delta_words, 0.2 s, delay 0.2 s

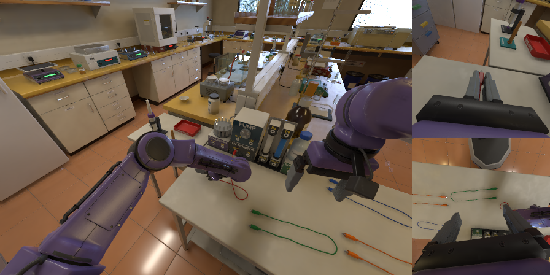R 250 319 198, 0 100 0, -97 0 23, 94. L -32 561 453, -75 50 43, 49 0 87, 13. Base. Camera 1423, 0 64 77, 100 0 0

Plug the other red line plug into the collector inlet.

R right 0 L right 30 up 22 away 26 cw 30 close 13 B500500500
